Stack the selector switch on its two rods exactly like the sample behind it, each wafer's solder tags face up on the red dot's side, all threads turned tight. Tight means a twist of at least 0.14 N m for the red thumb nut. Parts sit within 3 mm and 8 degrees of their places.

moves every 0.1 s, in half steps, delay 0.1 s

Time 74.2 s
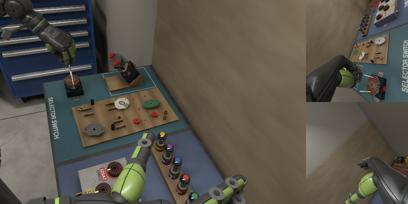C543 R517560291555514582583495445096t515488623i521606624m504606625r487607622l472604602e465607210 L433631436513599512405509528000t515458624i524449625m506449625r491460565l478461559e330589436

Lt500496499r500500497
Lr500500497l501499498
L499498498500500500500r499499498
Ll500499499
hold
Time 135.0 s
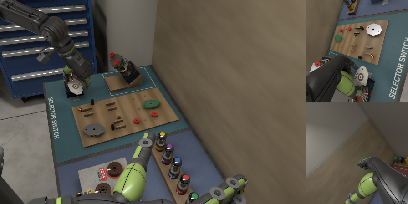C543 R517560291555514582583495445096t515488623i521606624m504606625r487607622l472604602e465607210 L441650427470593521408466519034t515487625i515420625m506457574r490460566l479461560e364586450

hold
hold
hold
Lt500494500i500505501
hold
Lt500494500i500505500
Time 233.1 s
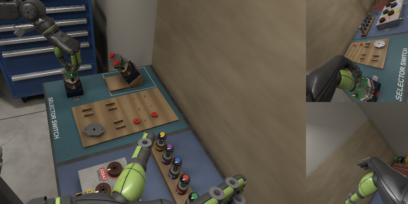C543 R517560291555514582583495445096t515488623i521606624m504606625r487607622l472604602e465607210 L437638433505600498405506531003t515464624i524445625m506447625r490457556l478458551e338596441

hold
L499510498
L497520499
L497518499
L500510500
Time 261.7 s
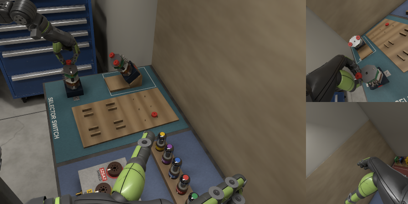C543 R517560291555514582583495445096t515488623i521606624m504606625r487607622l472604602e465607210 L432638445499600500403499474014t516467624i523438625m506438625r490457556l478458550e333596438

L500500500500592500500t500490497e522498513
L499498498500596500500t501485495i499508498m500506498
L499498498500600500500t501483495m500507498
L499498498500602500500t501483494i499509497
L501498497500604500500
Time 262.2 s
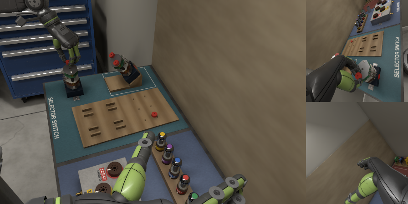C543 R517560291555514582583495445096t515488623i521606624m504606625r487607622l472604602e465607210 L431638446498600500418498558014t516466624i523438625m506438625r490457556l478458550e344592444

L501498497500604500500t500485495i499508497
L499498498500604500500
L499498498500604500500t500486496i499507498m500506498
L499498498500602500500e590468509
L499498498500602500500
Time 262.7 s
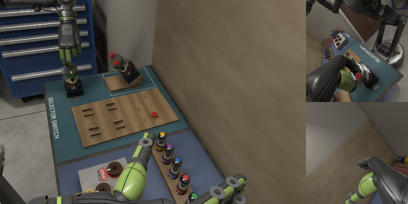C543 R517560291555514582583495445096t515488623i521606624m504606625r487607622l472604602e465607210 L431638446498600501500499600014t515467624i524438625m506438625r490457556l478458550e368583450

L499496498501604502500t501487496i499506499m500505498
L499498498501594502500t501488496i499505498m500505498
L499498498500574500500t500489496m500504498
L498498497500550500500t500491497i499504498
L496498498500524500500t500489497i499505499
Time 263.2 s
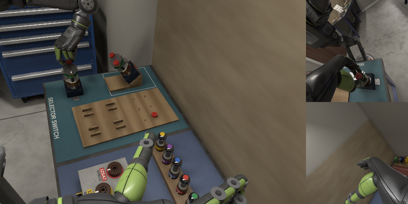C543 R517560291555514582583495445096t515488623i521606624m504606625r487607622l472604602e465607210 L432638446498600501573500569014t515467624i523438625m506438625r490457556l478458550e382580450

L497496499t501485495i499507498m500505498
L497496499500500500500t501482494i499508498m500506498
hold
Lt500489497i499504499m500504499
Lt500498500i500501500m500501500
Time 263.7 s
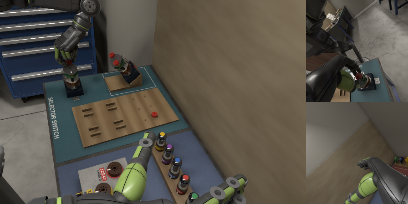C543 R517560291555514582583495445096t515488623i521606624m504606625r487607622l472604602e465607210 L432638446498600501577501564014t515467624i523438625m506438625r490457556l478458550e382580450

L497496499500492500500t500502500i500498500m500498500e497494499
L499494498500470500500t500504500i500496500m500496500e488494500
L499494498502442499500t500504500i500495500m500495500
L497494499502414499500t500503500i500497500m500496500
L496494500500396500500t500503500r500500503l500501501
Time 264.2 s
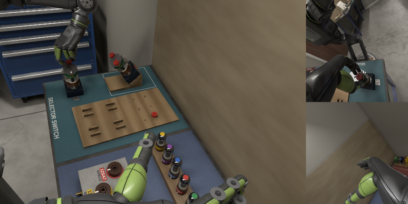C543 R517560291555514582583495445096t515488623i521606624m504606625r487607622l472604602e465607210 L432637446498600502546499589024t515472624i523433625m506433625r490457556l478458550e376581450

L496496500499390498500i500499500r500500504l501502505
L497498499501388497500r500501504l500502504
L498498497502386499500r500502506l501501506
L498498497500386500500r500502504
L498498497499388498500m501499500r500502503l501501504
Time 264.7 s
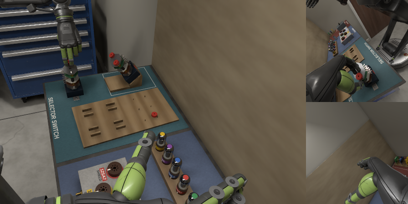C543 R517560291555514582583495445096t515488623i521606624m504606625r487607622l472604602e465607210 L431637446497600501446498584027t515474624i523432625m506432625r490459564l479460557e352588447

L498496497501390497500r500500502l500500502e413542464
L500496496502396499500r500500502l500500501
L501498497500402500500e447532471
L501498497500406500500
L501498497501408497500
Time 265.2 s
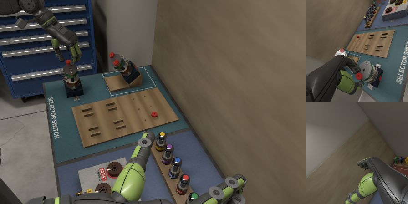C543 R517560291555514582583495445096t515488623i521606624m504606625r487607622l472604602e465607210 L432637445498600500400498506028t515474624i523432625m507431625r490459566l478461559e335597439

L499500498500408500500
L502498499500408500500e514496508
L502498499500408500500
L503498501502404499500
L503500501500398500500
